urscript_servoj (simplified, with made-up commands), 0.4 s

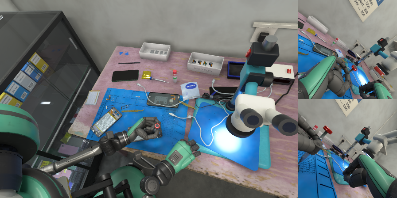R joints 24 21 -61 106 -42 -53 67, 494 46 50, 61 10 -79, 76 24 61, 0, tips 13 40 123, 21 48 125, 4 50 125, -12 51 122, -28 53 109. L joints -31 0 -5 122 121 1 -38, 428 146 82, 75 -65 -13, -65 -76 0, 0, tips 19 -38 106, 19 -54 107, 7 -45 63, -10 -43 56, -22 -41 51. Torso joints 245. Camera 362 -77 694, 13 52 -84, 88 -45 -15
right: servoj([0.4153, 0.3598, -1.0693, 1.8486, -0.7277, -0.9286, 1.1650])
right: rq_move(255)
right: set_thumb([0.013, 0.040, 0.123])
right: set_index([0.021, 0.048, 0.125])
right: set_middle([0.004, 0.050, 0.125])
right: set_ring([-0.012, 0.051, 0.122])
right: set_little([-0.028, 0.053, 0.109])
left: servoj([-0.5351, -0.0048, -0.0815, 2.1277, 2.1078, 0.0090, -0.6662])
left: rq_move(255)
left: set_thumb([0.019, -0.038, 0.106])
left: set_index([0.019, -0.054, 0.107])
left: set_middle([0.007, -0.045, 0.063])
left: set_ring([-0.010, -0.043, 0.056])
left: set_little([-0.022, -0.041, 0.051])
set_torso([0.245])

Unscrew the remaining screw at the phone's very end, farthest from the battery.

right: rq_move(254)
right: set_thumb([0.015, 0.042, 0.123])
right: set_index([0.022, 0.051, 0.125])
left: servoj([-0.5375, 0.0092, -0.0894, 2.1384, 2.1111, 0.0274, -0.6601])
left: set_thumb([0.020, -0.053, 0.098])
left: set_index([0.022, -0.039, 0.096])
left: set_ring([-0.011, -0.043, 0.056])
left: set_little([-0.021, -0.041, 0.052])
